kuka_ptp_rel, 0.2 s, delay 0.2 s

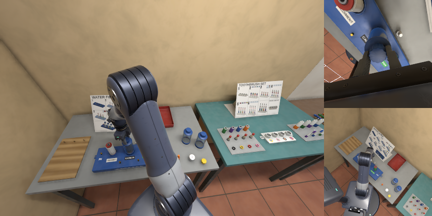R joints -2 33 99 0 48 -39, 459 17 164, -1 0 -100, 66 -75 -1, 37. Torso joints 586. Base. Camera 6 101 790, 58 -47 -67, -63 -78 0

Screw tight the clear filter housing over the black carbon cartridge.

PTP_REL {A1 -0.10, A2 0.11, A3 -0.15, A4 -0.14, A5 0.27, A6 23.64}
GRIP(30.5)
